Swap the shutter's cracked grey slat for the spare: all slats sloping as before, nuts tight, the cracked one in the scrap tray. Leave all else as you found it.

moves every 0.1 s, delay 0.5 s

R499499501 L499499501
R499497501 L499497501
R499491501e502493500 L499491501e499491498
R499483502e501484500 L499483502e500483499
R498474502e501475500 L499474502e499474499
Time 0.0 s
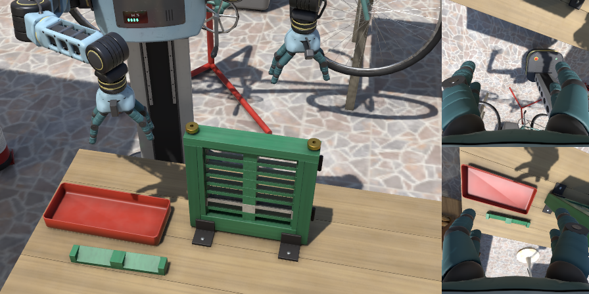C544 R440734505500600500600500509112t519434631i519566631m481566631r481434631e386691559 L547730555500600500400500491112t519566631i519434631m481434631r481566631e566679629

R498467502e502471500 L498467502e498469499
R498465501e503470500 L498465501e498468498
R499467501e503470500 L498466501e499468498
R499468501e503470500 L499467501e499468498
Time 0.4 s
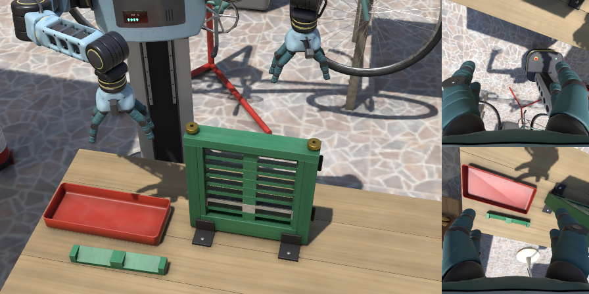C544 R440731505500600500600500509112t519434631i519566631m481566631r481434631e386689559 L547728554500600500400500491112t519566631i519434631m481434631r481566631e566677629

R499470501e502471500 L499470501e499469499
R499471502e501472500 L499471501e499470499
R499472502e501473500 L499472502e500471499
R499473502e501472500 L499472502e500471499
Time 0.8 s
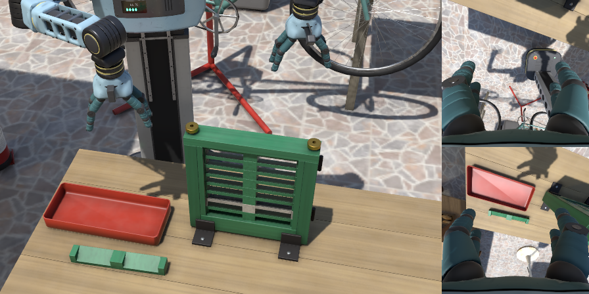C544 R440721505500600500600500509112t519434631i519566631m481566631r481434631e386680559 L546718555500600500400500491112t519566631i519434631m481434631r481566631e566667629

R498477501e500474499 L499476502e501472498
R498484501e500481499 L499483501e500479498
hold
hold
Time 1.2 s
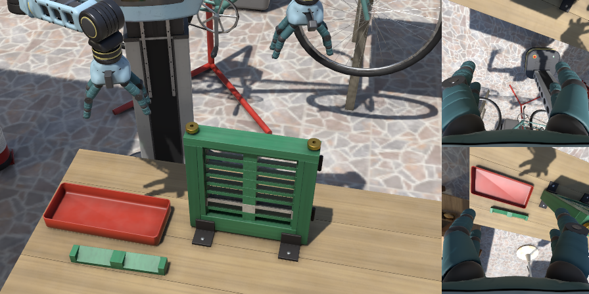C544 R440712505500600500600500509112t519434631i519566631m481566631r481434631e386670559 L547709555500600500400500491112t519566631i519434631m481434631r481566631e566658629

hold
R499498501
hold
hold
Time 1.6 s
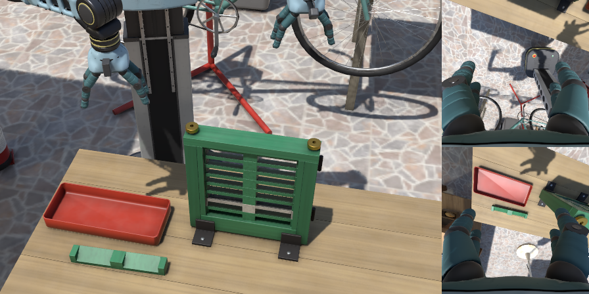C544 R440706505500600500600500509112t519434631i519566631m481566631r481434631e386664559 L547703555500600500400500491112t519566631i519434631m481434631r481566631e566651629

R498499502t500501500i500499500m500499500r500501500 L502498500498502498500t500499500i500501500m500501500r500499500
R497499504t500512500i500488500m500488500r500512500 L521497489491510491500t500488500i500512500m500512500r500488500
R495499506 L543494477482519483500i500512500m500512500
R494499509500501500500t500511499i500489499m500489499r500511499 L561489466476528474500t500489500i500511500m500511500r500489500
R493499511t500511499i500490499m500490499r500510499 L570484461475533467500t500489500i500511500m500511500r500489500
R491500512500501500500t500512500i500489500m500489500r500511500 L571476458476537460500t500489500i500511500m500511500r500489500
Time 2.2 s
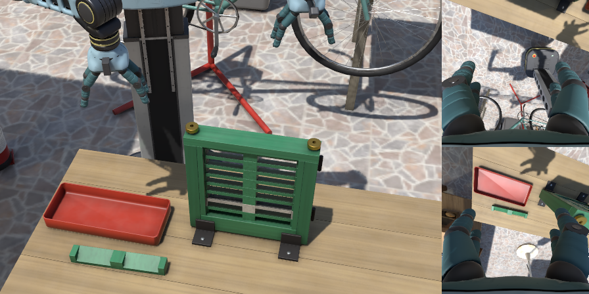C544 R440706505500600500600500509112t519434631i519566631m481566631r481434631e386663559 L547703555500600500400500491112t519566631i519434631m481434631r481566631e566651629

R489500513t500513500i500488500m500488500r500512500 L568467457478540454500t500489500i500511500m500511500r500489500
R488500514500502499500t500513500i500488500m500488500r500512500 L561458457481542447500t500489500i500511500m500511500r500489500
R487500516t500512500i500488500m500488500r500512500 L552450457483543442500t500489500i500511500m500511500r500489500
R487500518500502500500t500512500i500488500m500488500r500512500 L538445459486543439500t500489500i500511500m500511500r500489500e504517509
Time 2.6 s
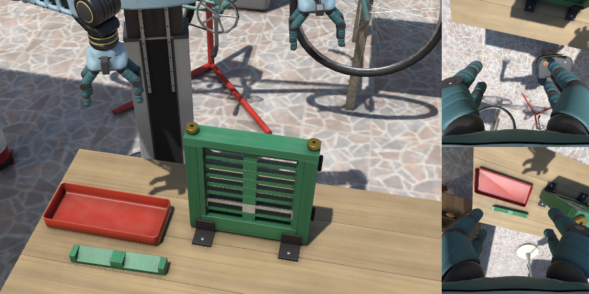C544 R439706507500600500600500508089t519448631i519553631m481553631r481447631e383663559 L560701547515597481402517510090t519553631i519446631m481446631r481554631e569657633

R486500519500502500500t500505500i500488500m500488500r500512500 L524441461489542437500t500489500i500512500m500512500r500488500
R485500520500502500500t500505500i500495500m500495500r500505500 L507440465490540435500t500495500i500506500m500506500r500494500
R485500520500502500500i500495500m500495500r500505500 L492440468491539434500t500496500i500505500m500505500r500495500
R485500520501502500500t500508499i500489498m500489498r500511498 L476441472491538433500t500496499i500505499m500505499r500495499
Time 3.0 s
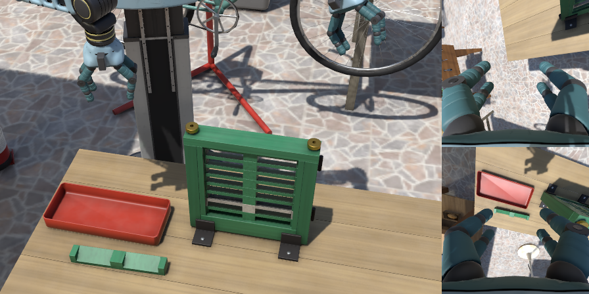C544 R436706510500600500600500507060t519464631i519540631m481540631r481460631e377663560 L582691533541575448432563537063t519538631i519459632m481459632r481541632e571665636

R485499520501502500500t500501500i500497500m500497500r500503500 L464445476491537432500t500490497i500515496m500515496r500485496
R485499520501502500500 L451449482489536432500t500500499i500502500m500502500r500498500
R485499519500502500500 L441455488487535432500t500503501
R486500519500502500500 L432461497484533432500
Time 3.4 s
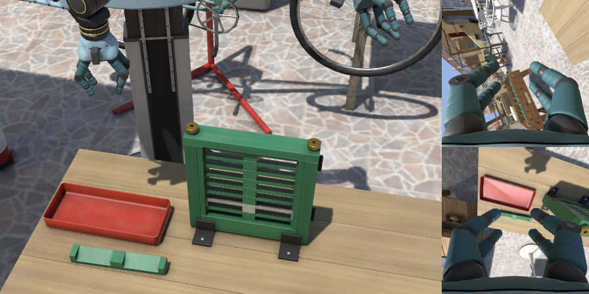C544 R432706516500600499600500505040t519473631i519529631m481529631r481471631e369663561 L591673519548536420504590543042t519528632i519470632m481470632r481530632e571666639

R487500518500502500500 L428468504482531435500
R489500515 L437478509483526446500i500499500m500499500r500501500
R492500511 L448487510485520459500
R494500507 L459493510487516469500
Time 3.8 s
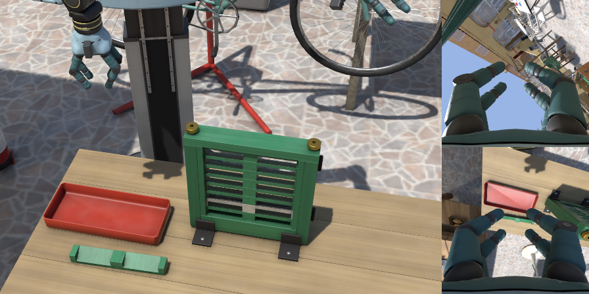C544 R428706522500600500600500502033t519475631i519525631m481525631r481475631e363663563 L580655511525499403575563519029t519523630i519478630m481478630r481522630e571665640

R495500506 L464494510488513474500
R495500506500501500500 L467494510489512477500
R495500506 L464495514487513474500
R494499508 L452498522480517464500
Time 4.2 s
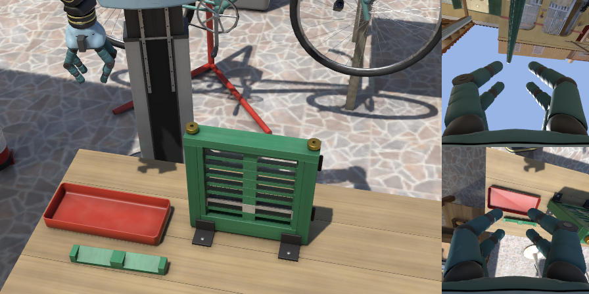C544 R424706527500600499600500501035t519474631i519525631m481525631r481475631e358663565 L559645511487478403599504485036t519526631i519474631m481474631r481526631e573675639

R493499509500501500500 L439503532472523454500
R493499509 L432510541464527448500
R493500509 L430518547460529446500
R494500507 L434527550456531447500
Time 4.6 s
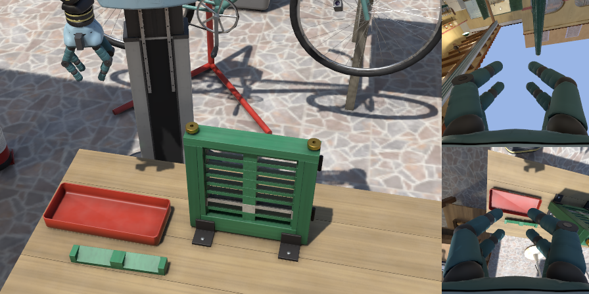C544 R423707528500600499600500500035t519474631i519525631m481525631r481475631e356663566 L548643514466474410593474473036t519526631i519474631m481474631r481526631e573678638

R495500506 L439536551454532449500
L445545549452534451500
L451552546451536453500
L458558542451538455500
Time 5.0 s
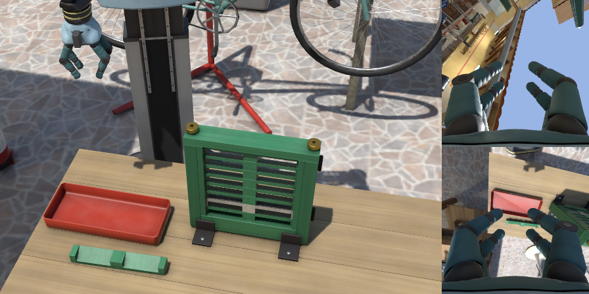C544 R421706530500600499600500499035t519474631i519525631m481525631r481475631e354663567 L529645523434475429561427469036t519526631i519474631m481474631r481526631e573679636

L464562536451539456500e496508464
L470565529451542458500
L474565522452544459500
L479563513454546460500
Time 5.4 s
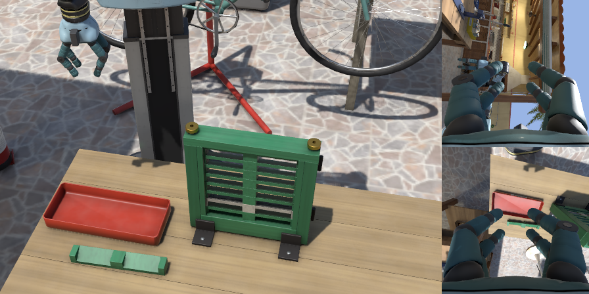C544 R420707532500600499600500499035t519474631i519525631m481525631r481475631e353663568 L510656539407493465506400502036t519526631i519474631m481474631r481526631e573681630

L483560505456548461500
L487554497458549461500e477496446
L490547490459551461500
L491538482461552460500
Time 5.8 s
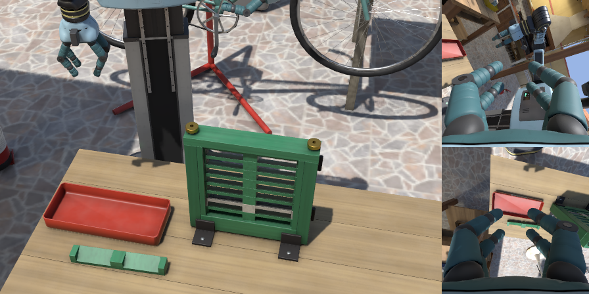C544 R420707532500600499600500499035t519474631i519525631m481525631r481475631e353663568 L498676551405530500475421557036t519526631i519474631m481474631r481526631e571683619

L491529476463553459500
L490518470466553458500e458476450
L490509470470548461500e462467461
L493503478479533472500e473469476
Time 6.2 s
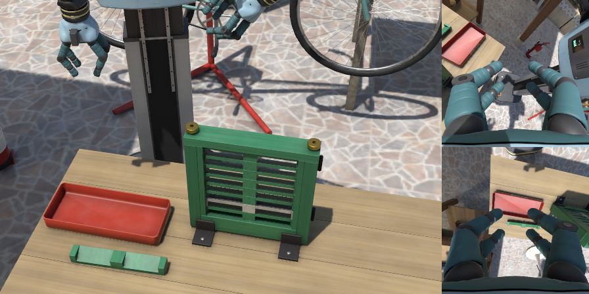C544 R420707532500600499600500499035t519474631i519525631m481525631r481475631e353663568 L494696552432570519492467594036t519526631i519474631m481474631r481526631e565684603

L496500488488518484500e485481488
R500499502500501500500
R501499502
hold
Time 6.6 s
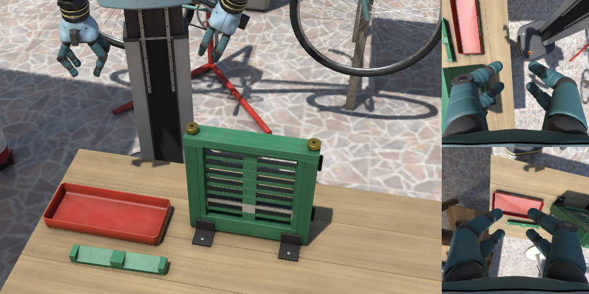C544 R420707532500600499600500499035t519474631i519525631m481525631r481475631e353664568 L492706545479597512540498592036t519526631i519474631m481474631r481526631e554678587

hold
hold
hold
R499499502 L500499503
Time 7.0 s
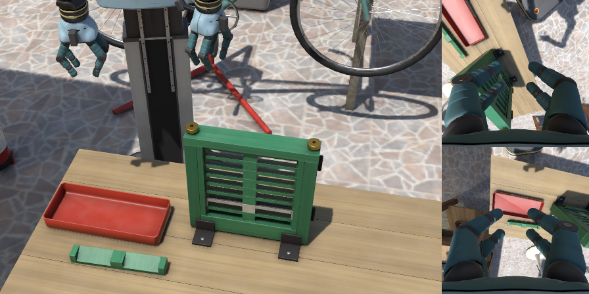C544 R420707532500600499600500498035t519474631i519525631m481525631r481475631e353663568 L491707540500600501559500581036t519526631i519474631m481474631r481526631e550673584

R499499503 L500499503
hold
hold
hold
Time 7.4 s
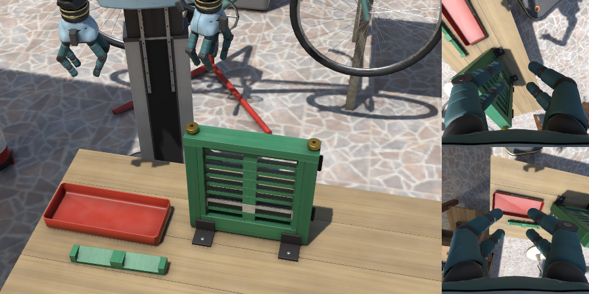C544 R420707532500600500600500498035t519474631i519525631m481525631r481475631e353663568 L491707540500600500559500581036t519526631i519474631m481474631r481526631e550673584

hold
B501503499
B504510496
B509519491
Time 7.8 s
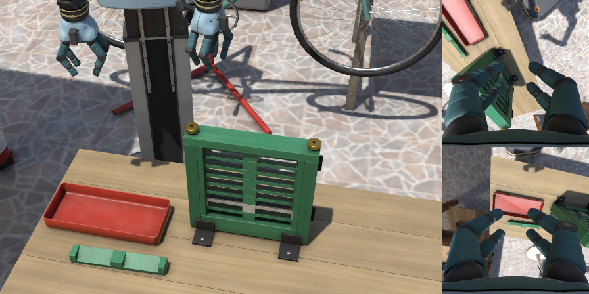C544 R420706532500600499600500498035t519474631i519525631m481525631r481475631e353663568 L491706540500600500559500581036t519526631i519474631m481474631r481526631e550673584

B513528487
B517536484
B520544481
B523550478
B525555476
